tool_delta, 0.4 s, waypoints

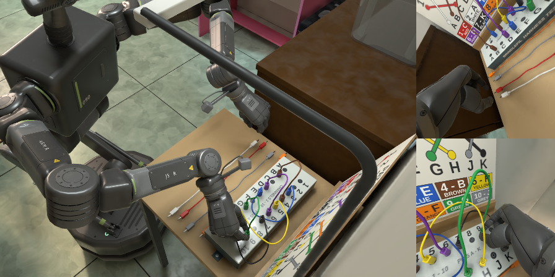R 97 830 343, 52 85 -3, -4 -1 -100, 0, tips 15 37 124, 16 57 126, 6 45 62, -10 43 56, -22 41 51. L 146 802 676, 18 96 22, -76 0 65, 8, tips 15 -30 124, 16 -63 125, 6 -43 74, -10 -40 66, -21 -39 60. Base. Camera 900, 0 79 62, 100 0 0

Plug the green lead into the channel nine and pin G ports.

R499500500500500500509t500492500i499507499m500499510r500497510l501498508 L505500514500472505501t500500500i500500500m500500500r500500500l500500500 B500500500
